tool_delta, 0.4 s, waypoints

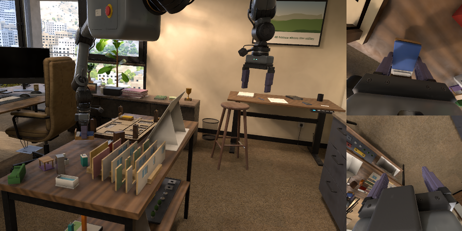R 331 142 1051, 0 100 0, 63 0 -78, 94. L -454 490 1386, 0 100 0, 24 0 -97, 57. Base. Camera 544, 1 25 97, 100 -5 0

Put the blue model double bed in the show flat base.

L511491450500500490490 B500500500
